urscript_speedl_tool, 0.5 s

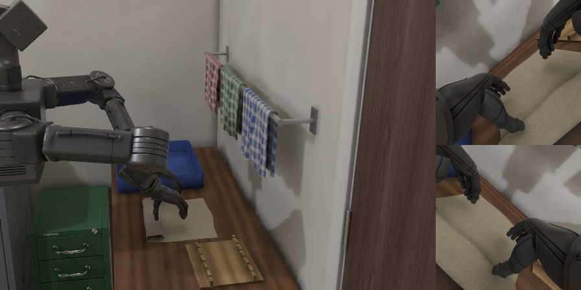R -134 728 1433, 1 99 12, 95 -4 32, 63, tips 12 2 105, 18 77 105, 3 77 105, -10 78 102, -23 78 90. L -159 728 1569, 5 99 -11, -100 4 -8, 63, tips 12 -1 105, 18 -77 105, 3 -77 105, -11 -78 102, -23 -78 90. Base. Camera 781, 1 33 94, 100 -2 0

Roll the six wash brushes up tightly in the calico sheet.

speedl(in_tool([0.007, -0.073, 0.012, -0.07, 0.00, -0.01]), a=5) # right
rq_move(48) # right
set_thumb([0.000, -0.002, 0.000]) # right
set_index([0.000, 0.002, 0.000]) # right
set_middle([0.000, 0.000, 0.000]) # right
set_ring([0.000, 0.002, 0.000]) # right
set_little([0.000, 0.002, 0.000]) # right
speedl(in_tool([0.007, 0.073, 0.014, 0.07, -0.01, 0.01]), a=5) # left
rq_move(47) # left
set_thumb([0.000, 0.002, 0.000]) # left
set_index([0.000, -0.002, 0.000]) # left
set_middle([0.000, 0.000, 0.000]) # left
set_ring([0.000, -0.003, 0.000]) # left
set_little([0.000, -0.002, 0.000]) # left
set_base([0.000, 0.000, 0.000])
